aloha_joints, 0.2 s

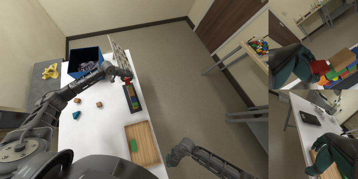R joints 30 75 -95 125 -109 66 61, 88 -301 113, 1 0 -100, -98 17 -1, 60, tips 15 9 125, 23 84 125, 6 85 125, -10 40 65. L joints 30 44 -44 97 67 -56 -25, 531 177 228, 0 -1 -100, -55 83 -1, 38, tips 15 -18 124, 24 -71 125, 7 -71 126, -11 -43 56. Torso joints 505. Base. Head 17 69. Camera 214 17 904, 35 11 -93, 30 -95 0
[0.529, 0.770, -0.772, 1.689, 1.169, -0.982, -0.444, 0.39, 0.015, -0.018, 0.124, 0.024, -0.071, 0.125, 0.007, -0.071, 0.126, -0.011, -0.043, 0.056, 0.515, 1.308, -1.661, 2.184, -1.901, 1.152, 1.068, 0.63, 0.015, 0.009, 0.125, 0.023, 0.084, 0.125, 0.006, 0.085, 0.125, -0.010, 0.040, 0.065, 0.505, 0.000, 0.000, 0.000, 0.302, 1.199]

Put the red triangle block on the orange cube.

[0.524, 0.745, -0.773, 1.616, 1.150, -0.940, -0.458, 0.23, 0.016, -0.038, 0.120, 0.022, -0.061, 0.123, 0.006, -0.060, 0.122, -0.011, -0.043, 0.056, 0.515, 1.308, -1.661, 2.184, -1.901, 1.153, 1.067, 0.63, 0.015, 0.010, 0.125, 0.023, 0.084, 0.125, 0.006, 0.085, 0.125, -0.010, 0.040, 0.066, 0.505, 0.000, 0.000, 0.000, 0.302, 1.198]
